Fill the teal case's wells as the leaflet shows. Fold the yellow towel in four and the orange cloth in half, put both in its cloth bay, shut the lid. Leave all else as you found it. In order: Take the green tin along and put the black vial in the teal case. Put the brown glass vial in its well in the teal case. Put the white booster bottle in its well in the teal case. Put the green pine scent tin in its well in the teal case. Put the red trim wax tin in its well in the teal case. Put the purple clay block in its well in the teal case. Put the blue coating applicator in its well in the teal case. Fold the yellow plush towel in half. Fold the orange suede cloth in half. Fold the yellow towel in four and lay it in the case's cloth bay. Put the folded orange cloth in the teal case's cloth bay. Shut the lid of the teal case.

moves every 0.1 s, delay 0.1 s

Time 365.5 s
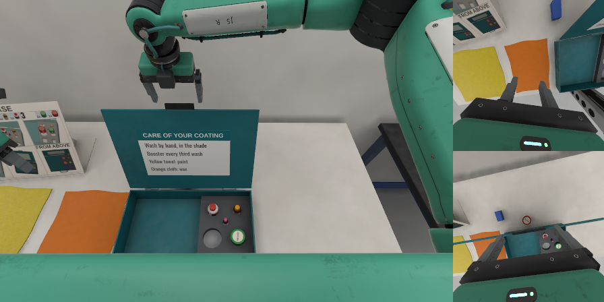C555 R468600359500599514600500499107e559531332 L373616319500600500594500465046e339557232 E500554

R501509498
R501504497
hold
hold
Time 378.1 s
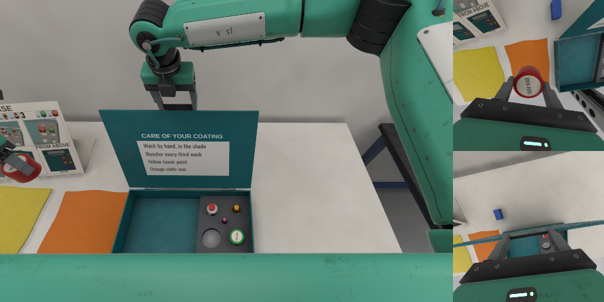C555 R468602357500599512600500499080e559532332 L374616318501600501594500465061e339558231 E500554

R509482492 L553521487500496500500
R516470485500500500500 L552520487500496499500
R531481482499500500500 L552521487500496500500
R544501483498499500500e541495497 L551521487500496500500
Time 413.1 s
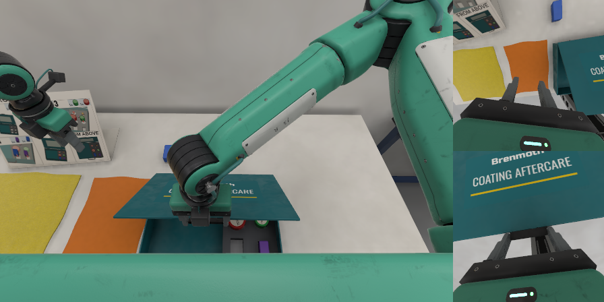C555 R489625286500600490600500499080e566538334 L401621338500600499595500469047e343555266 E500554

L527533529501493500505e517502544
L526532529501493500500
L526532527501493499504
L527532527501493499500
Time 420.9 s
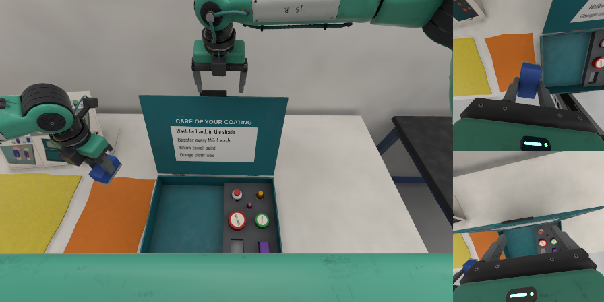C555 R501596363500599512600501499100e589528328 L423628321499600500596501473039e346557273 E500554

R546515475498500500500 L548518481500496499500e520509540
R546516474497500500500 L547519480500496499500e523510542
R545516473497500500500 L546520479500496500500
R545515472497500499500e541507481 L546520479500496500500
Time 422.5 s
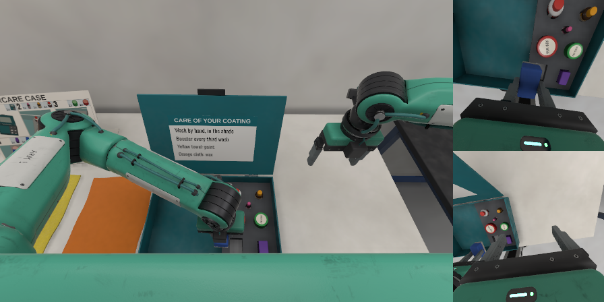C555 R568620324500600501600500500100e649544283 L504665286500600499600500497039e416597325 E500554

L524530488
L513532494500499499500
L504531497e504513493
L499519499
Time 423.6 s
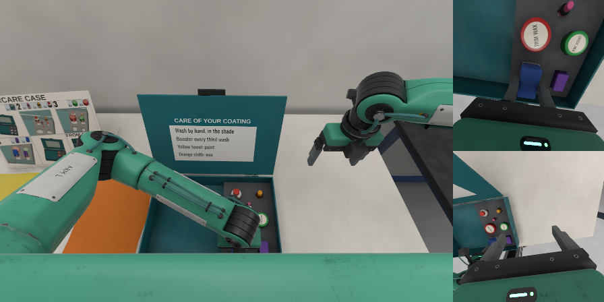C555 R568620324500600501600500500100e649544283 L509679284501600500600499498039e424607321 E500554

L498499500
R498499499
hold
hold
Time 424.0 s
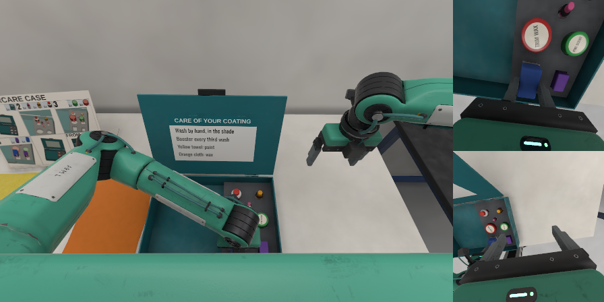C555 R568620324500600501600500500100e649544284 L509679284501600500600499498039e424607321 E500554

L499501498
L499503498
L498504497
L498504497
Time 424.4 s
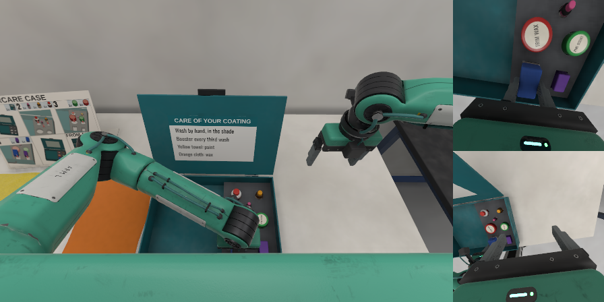C555 R568620324500600501600500500100e649544284 L508680284501600500600499498039e424607320 E500554

L499505497
L499505497500500501500
L499505498
L499505499
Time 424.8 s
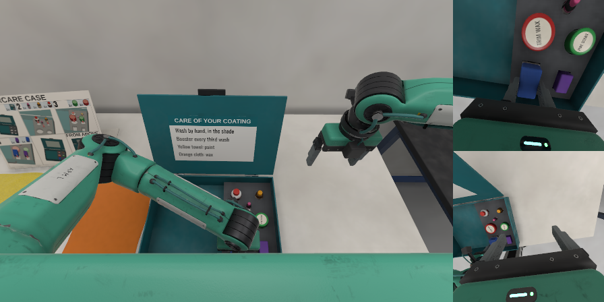C555 R568620324500600501600500500100e649544284 L508682283500600500600500498039e425609320 E500554

L499505499
L499505499
L499505499
L499505499
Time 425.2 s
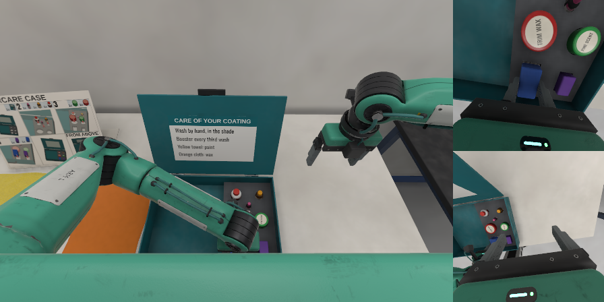C555 R568620324500600501600500500100e649544284 L508685283500600500600500498039e425610319 E500554

L499505499
L499505500
L499505500
L499505499
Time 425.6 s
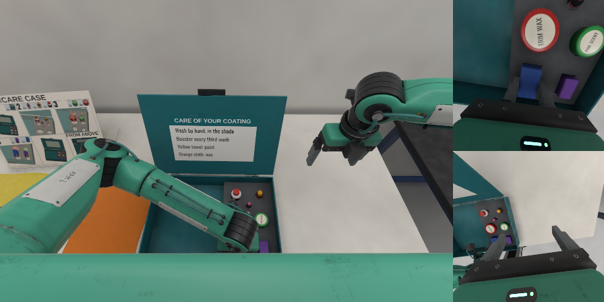C555 R568620324500600501600500500100e649544284 L508687283500600500600500498039e424611318 E500554

L499505499
L499503499
hold
L499499499
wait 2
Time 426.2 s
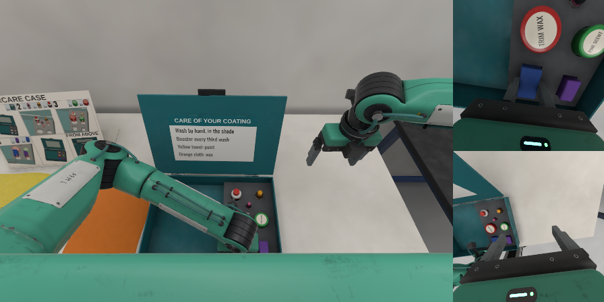C555 R568620324500600501600500500100e649544284 L508688283500600500600500498039e424612318 E500554

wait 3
L500500499500500500510
L500500499500500500509
hold
L499499499
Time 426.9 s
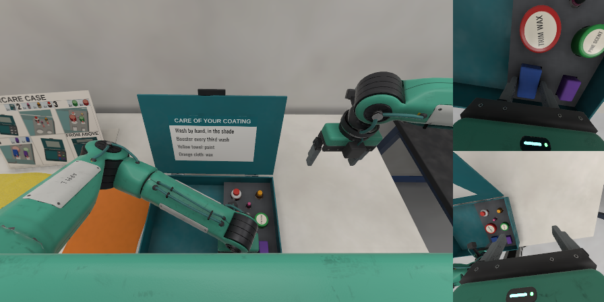C555 R568620324500600501600500500100e649544284 L508689283500600500600500498048e425612318 E500554

L499486499
L499464499
L499449499e498478514
L498445499500501500500e501474515
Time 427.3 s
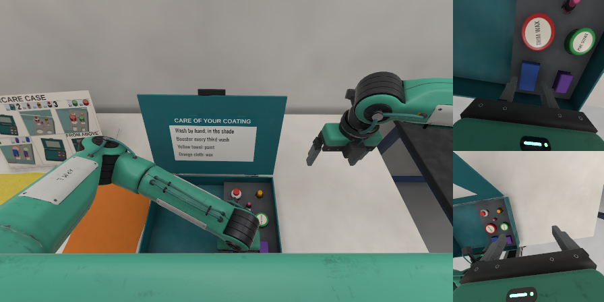C555 R568620324500600501600500500100e649544284 L508676283500600500600500498048e424607321 E500554

L494448501500503500503e497473514
L486454505500505500500e488472512
L475467510500509500500
L465484515500514500500
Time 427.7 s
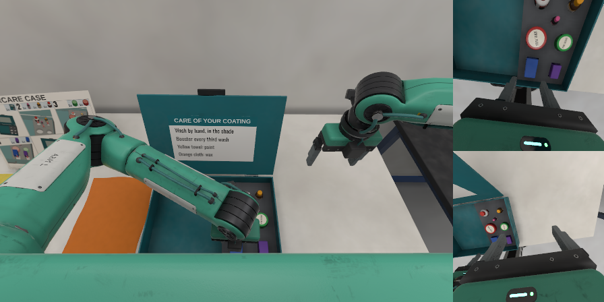C555 R568620324500600501600500500100e649544284 L503656286500600500599500490051e418595326 E500554

L457500518500517500500
L453508520500518500500
L451510522500518501500e446475487
L451510522500518501500e448473484
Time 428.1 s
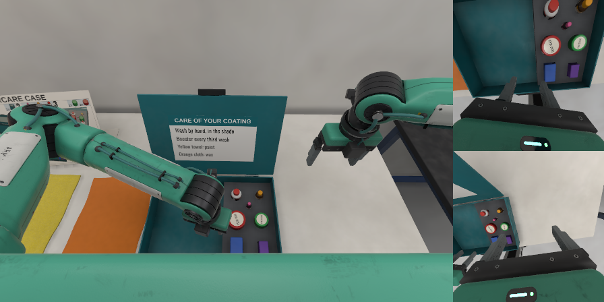C555 R568620324500600501600500500100e649544284 L484659295500600500593500464051e397585322 E500554

L452510522500518500500e450476479
L450511522500518500500e451475476
L450511522500518500500
L451510522500518500500
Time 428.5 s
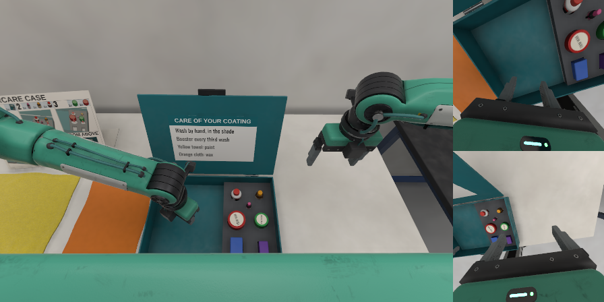C555 R568620324500600501600500500100e649544284 L463664305501600499580499441051e376575312 E500554

L450511523501518500500
L451510522501518500500
L451510522500518501500e474483475
L451510522500518501500
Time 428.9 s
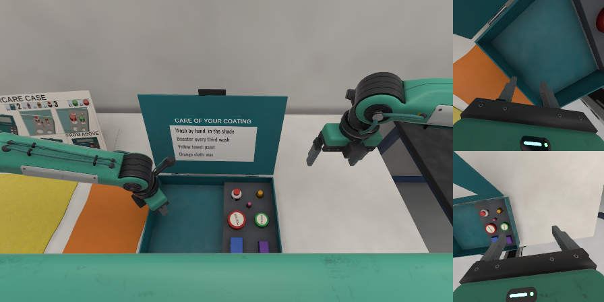C555 R568620324500600501600500500100e650544284 L442669315501600499562499421051e362568299 E500554

L452510522501518500500e478497471
L452511522501518500500
L451511522500518500500
L451510523500519500500
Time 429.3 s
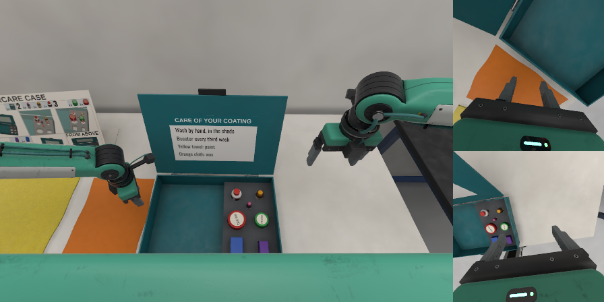C555 R568620324500600501600500500100e650544284 L421673325501600499539499408051e353565288 E500554

L451510523501519501500e490502482
L452510522501518501500e492503485
L451511522500518500500e495503490
L451510523501518500500e497501494
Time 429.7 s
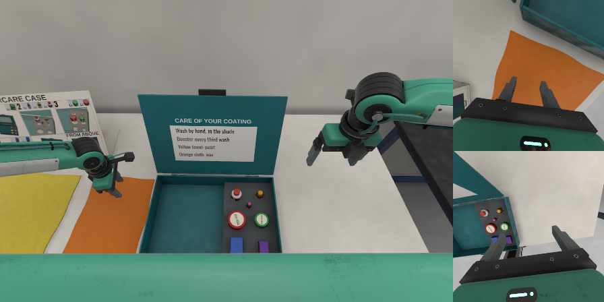C555 R568620324500600501600500500100e650544284 L400678335501600499512499401051e349566281 E500554

L463507517501514500500e500500500
L482503508e501500502
L497500501500502501500e501501502
hold
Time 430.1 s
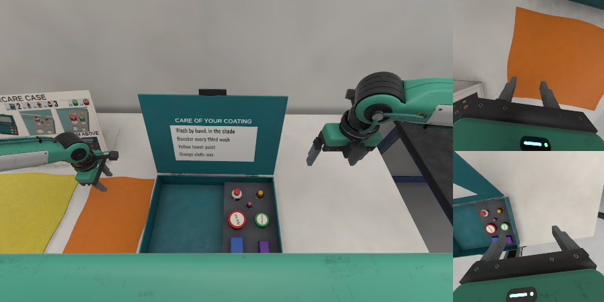C555 R568620324500600501600500500100e650544284 L390680340501600499499499400051e349566280 E500554

hold
B500502500
L500499499 B498507500
B496515500
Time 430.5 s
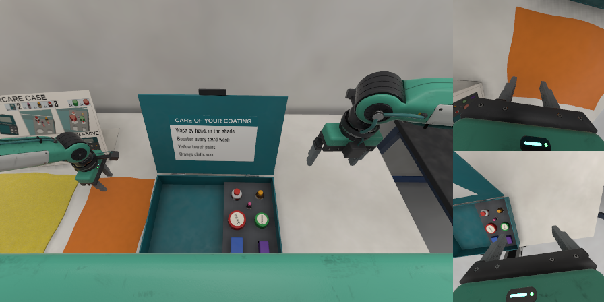C555 R568620324500600501600500500100e649544284 L389680340500600499499499400051e348566280 E500554

B495524500
B494533500
B492539500
B490546500
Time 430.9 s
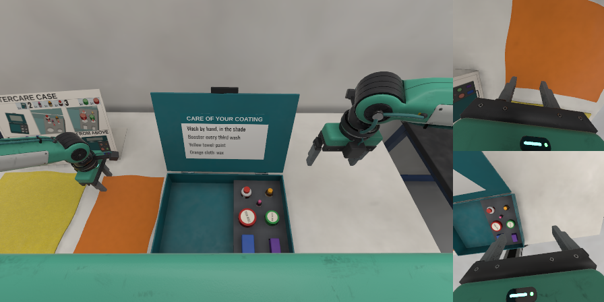C555 R568620324500600501600500500100e649544284 L389680340500600499499499400051e348566280 E500554

B488553499
B487558499
B487561500
B486565500
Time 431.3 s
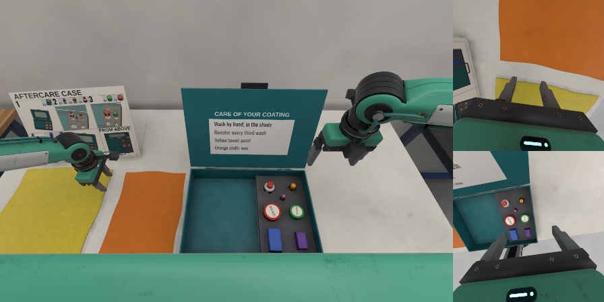C555 R568620324500600501600500500100e649544284 L390680340500600500499500400051e349566280 E500554

B485568500
B485570500
B485570500
B485570500
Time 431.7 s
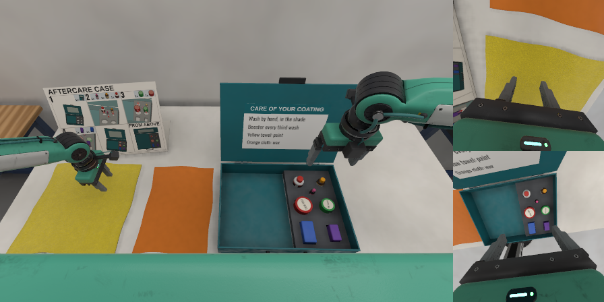C555 R568620324500600501600500500100e650544284 L390680340500600499499499400051e349566280 E500554

B485568500
B486565500
B487562500
B488558500
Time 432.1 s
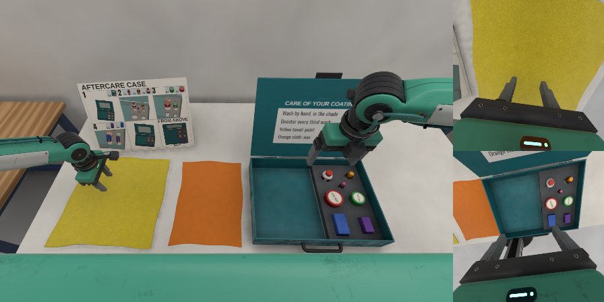C555 R568620324500600501600500500100e650544284 L390680340500600500499500400051e349566280 E500554

B489551500
B490546500
B491539500
B493532500
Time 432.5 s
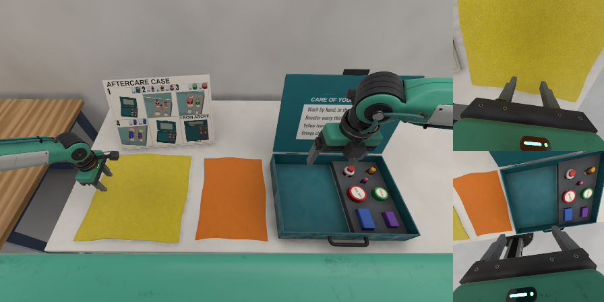C555 R569620324500600501600500500100e652544284 L390680340500600499499499400051e352566281 E500554

B495524500
B497516499
hold
hold
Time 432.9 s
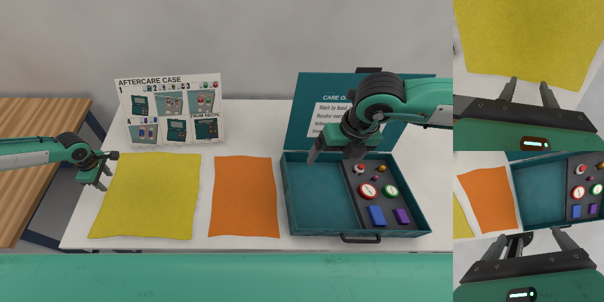C555 R569620324500600501600500500100e651544284 L391681340501600499499499400051e350566281 E500554

hold
hold
hold
hold
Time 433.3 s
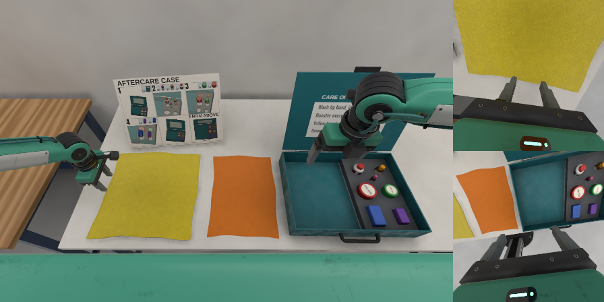C555 R568620324500600501600500500100e649544284 L390680340500600499499499400051e349566280 E500554

hold
hold
hold
R481510501500508500496 L501498498
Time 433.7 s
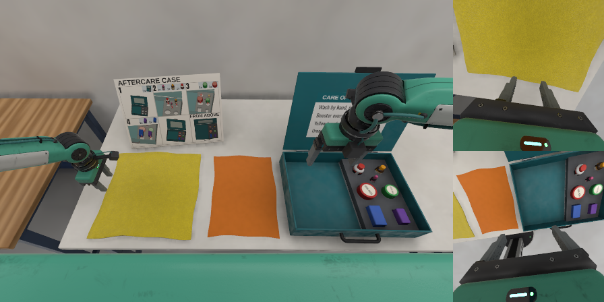C555 R568620324500600501600500500100e650544284 L390680340500600499499499400051e349566280 E500554

R461520504500516500491 L501497497
R451525506500519500500 L500498499
R452524507500519500496e459508549
R453524505501519501500e459509544
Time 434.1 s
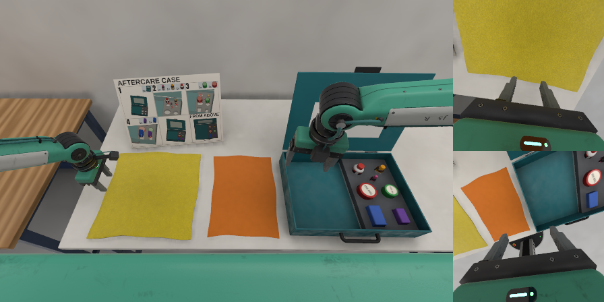C555 R550630326501600500597499474087e635546304 L390680340500600499499499400051e349565280 E500554

R454524504501519501495e458514540
R454524504501519501500e456516537
R453524505501519501495
R453524506500519501500
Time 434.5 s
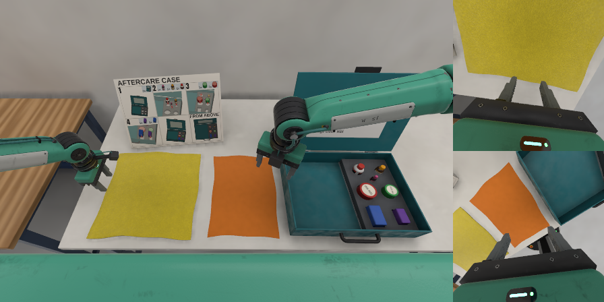C555 R530640329501600500586500448077e616553320 L390680340500600500499500400051e349565280 E500554

R453525506500520501496
R454524506501520501500
R455523505501519501495e453523517
R454524505501519501500e452521515
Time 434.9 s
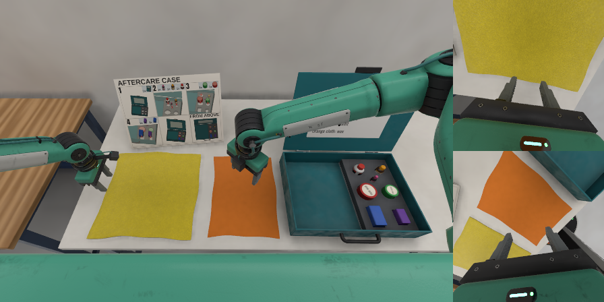C555 R509652331501600500567499425068e596563329 L390680339500600499499499400051e349565279 E500554

R455524505501518501496e453522511
R455524505501518500500e454526507
R454523506501519501495e453525504
R455524505500519501500e454526501
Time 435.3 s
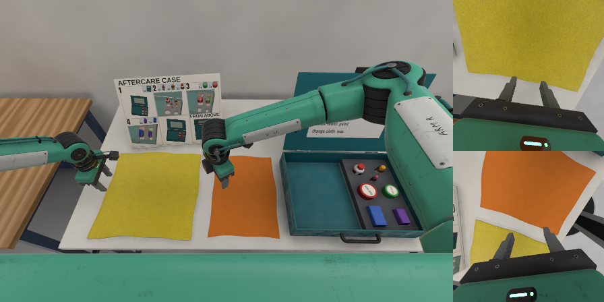C555 R489662334501600500543499410059e576573333 L390680339500600499499499400051e349565279 E500554

R455523506501519501496
R455523506501519501500
R455523506501519501495
R455524506501519501500
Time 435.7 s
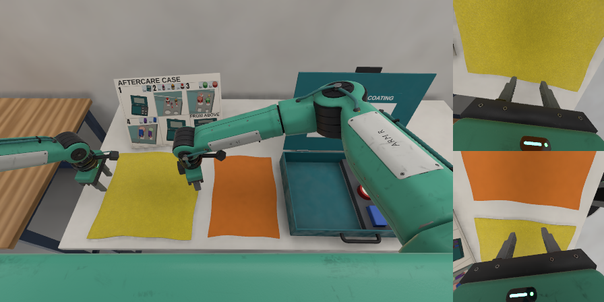C555 R469672337500600499516499401050e556584331 L390680339500600499499499400051e349565279 E500554

R458522506501518501500
R474513503501511500500
R492504501501504500500
hold
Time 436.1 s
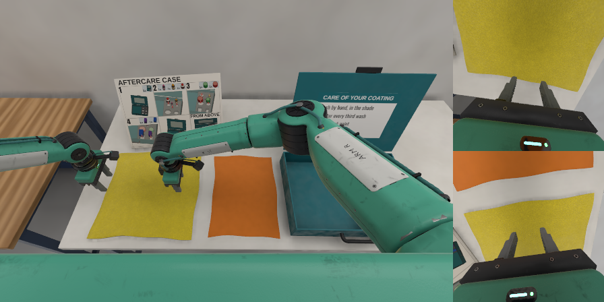C555 R457679338500600500498500400050e544590327 L391680339500600499499499400051e350565280 E500554

hold
hold
hold
R501499500
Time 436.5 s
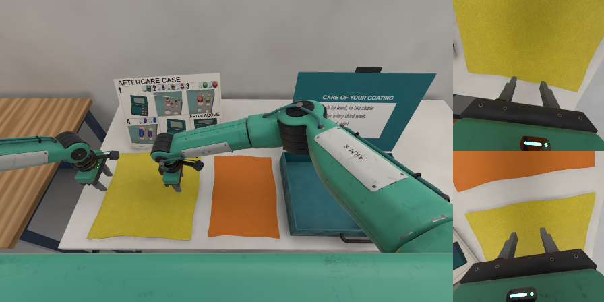C555 R457679338500600500498500400050e543590327 L391680339500600499499499400051e349565279 E500554

R502499500
hold
hold
hold
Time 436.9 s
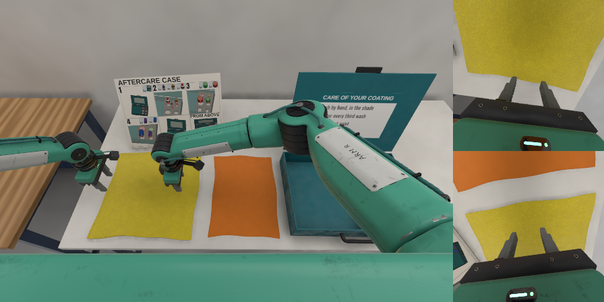C555 R458679339500600500499500400050e544590327 L391680339500600499499499400051e349565279 E500554

hold
R502504498 L502505499501501501500
R505515497 L504515499501502501500
R507524496500501500500 L505524500
R507529496500502500500 L505528501500502500500
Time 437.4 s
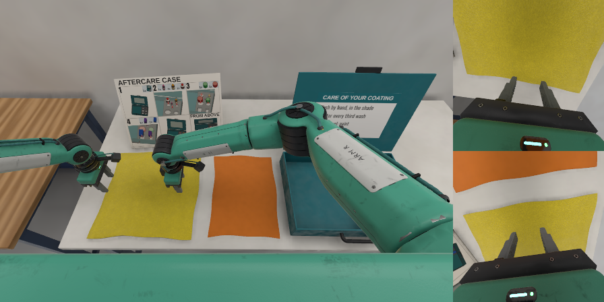C555 R459683338500600500498500400050e544593326 L392684340500600500498500400051e351568283 E500554

R505527497 L504526500
R503522497 L503520499
R502514498 L502511499501500500500
R501507499 L501504499
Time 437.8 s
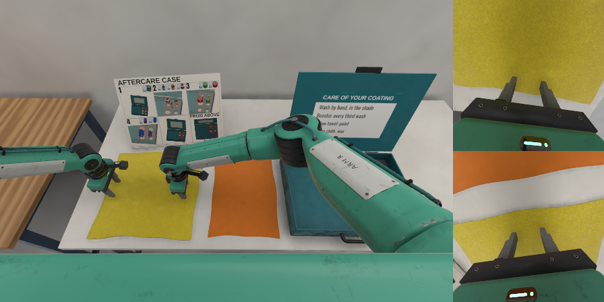C555 R460695337500600499497499400050e543599323 L393695340500600500496500400051e354573286 E500554

R501503500 L501501499
R501502499 L501501499
R501501499 L501501499
R501502499 L501501499
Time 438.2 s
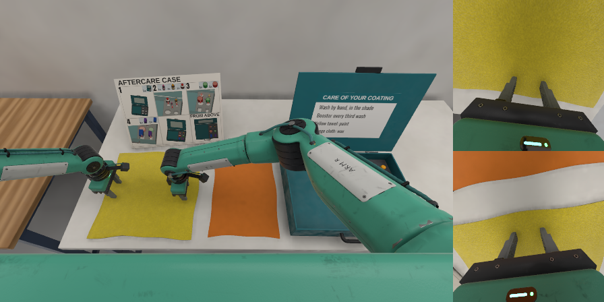C555 R460696337500600500497500400050e542599323 L393696340500600501496501400051e355574286 E500554

L501501499
L501501499
R501502499500500500490 L501501499500500500483
R501502499500500500490
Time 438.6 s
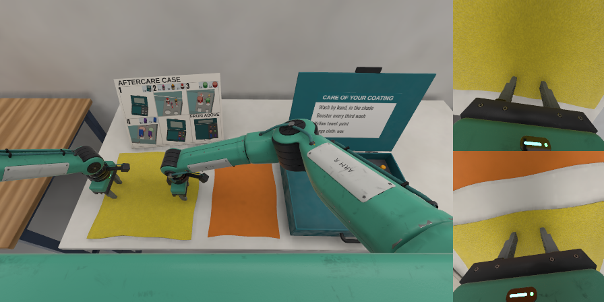C555 R460697338500600500497500400046e542600323 L393697340500600501496501400051e355574287 E500554

R501502499501500500490
R501502499501500501490 L500500500
L500501500500500500497
R502501499500500500503 L501501499
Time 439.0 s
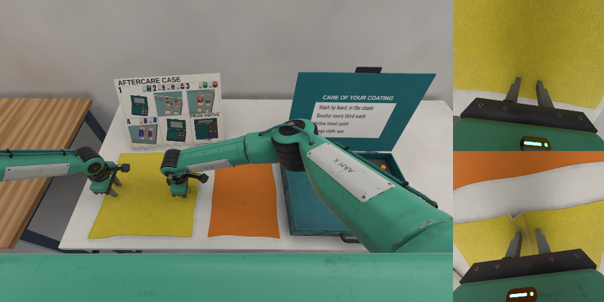C555 R460697338499600500497500400030e542600323 L392698340500600500496500400031e355575287 E500554

L501501499
R502502499
R502502499500500500490 L501501499500500500490
R502503499500500500490 L501502499500500500490
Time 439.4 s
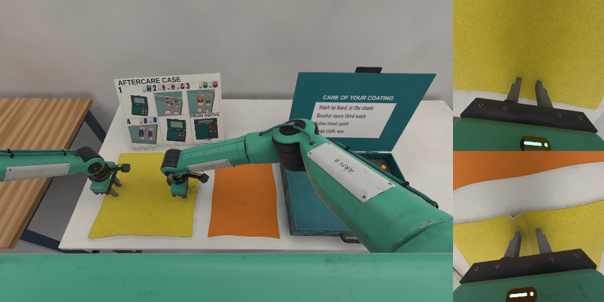C555 R460697338500600500497500400033e542600323 L393698340500600500496500400022e355575287 E500554

R501502499500500500490 L500502499500500501494
R501502499500500500490 L500501499
hold
L500502499500500500500
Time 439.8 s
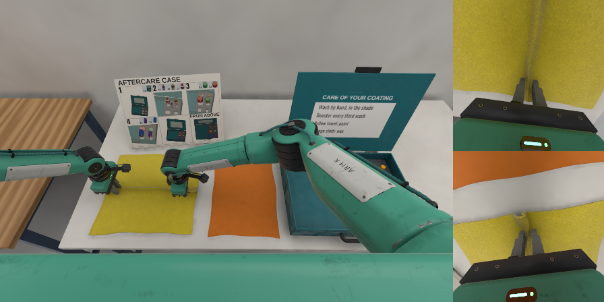C555 R460697338500600500497500400014e542600323 L392698340499600501496500400016e355575288 E500554

R502502500500500500493 L500502499500500500492
R502502500500500500493 L500502499500500500492
L500502498500500500495
L500501498
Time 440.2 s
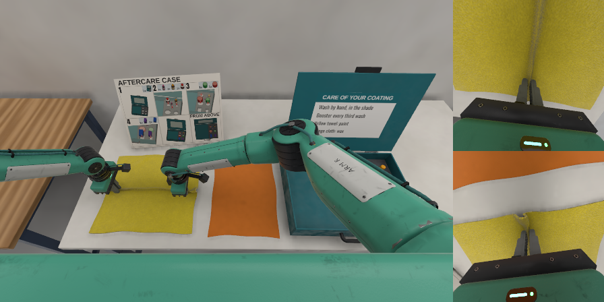C555 R460697338499600500497500400006e542600323 L393698341500600501496501400004e355575288 E500554

hold
hold
L500502498
hold
hold
hold
hold
L500501498
hold
L500502498
hold
hold
hold
hold
hold
hold
hold
hold
hold
L500501498
hold
L500502498
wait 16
L500501498
hold
L500502498
hold
hold
hold
hold
hold
hold
hold
R502485505 L500485504
R502468511 L500468510
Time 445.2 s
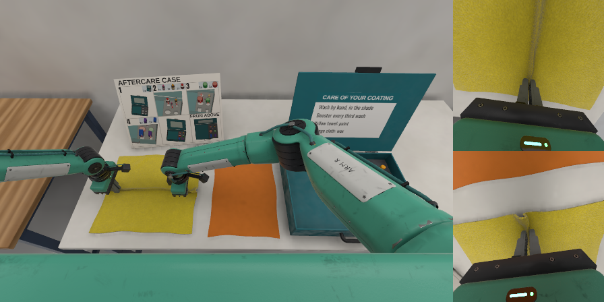C555 R460695338500600500497500400005e543599324 L393696341500600501496501400004e355574287 E500554

R501458514 L501457514
R502459513 L502458513
R502458514 L502458513e498484500
R502458514 L501458513e498482500
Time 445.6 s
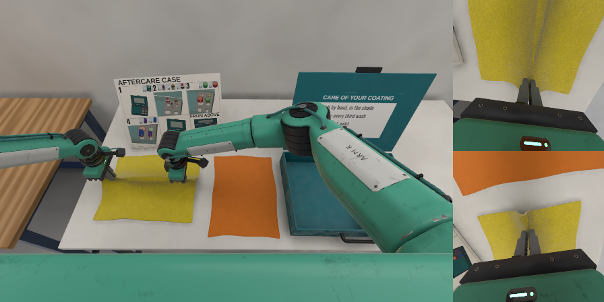C555 R460677345499600500497500400005e546588328 L393678347500600501496501400004e352567284 E500554

R501458513 L501459513
R501459513 L501459513
R501459514500501500500 L502458514
R502458514 L502458514
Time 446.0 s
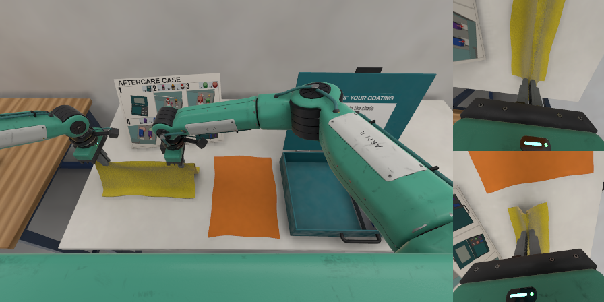C555 R460660351499600500497500400005e549579331 L393661353500600501496501400004e351561282 E500554

R502458513 L502458513e501486504
R501462512 L502462512
R501475507 L501475508
L501491502
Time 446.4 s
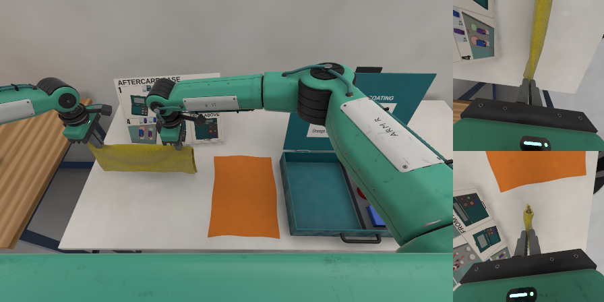C555 R461644356499600500497500400005e550570333 L393646359500600501496501400004e351555283 E500554

R501499499
hold
R501499499
hold
